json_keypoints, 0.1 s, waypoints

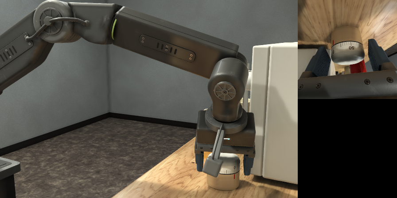R 541 192 51, -13 42 -90, -96 -29 0, 75. Camera 702 -383 282, -48 86 -18, 87 49 -1
{"arm": {"points": [557.1, 142.1, 158.4, 586.9, 206.1, 50.4, 496.1, 178.5, 50.7]}}

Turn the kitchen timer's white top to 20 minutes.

{"arm": {"points": [557.0, 141.8, 158.4, 573.0, 201.7, 50.5, 509.9, 182.4, 50.6]}}
